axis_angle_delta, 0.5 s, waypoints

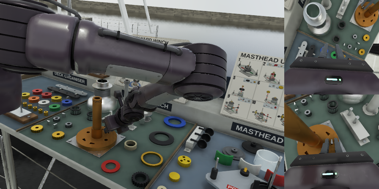R 479 -93 35, 25 65 -72, 93 -36 0, 17. L 565 215 184, 14 -39 -91, -94 -34 0, 25. Base. Camera -148 -561 501, 82 44 -37, 50 -86 8

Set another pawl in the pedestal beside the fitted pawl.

right position: 0.4 0.0 4.3; rotation: -0.06 0.04 1.00 3.5; gripper: 1.6
left position: 0.0 0.0 0.0; rotation: -0.98 -0.20 0.04 0.1
base: 0.0 0.0 0.0
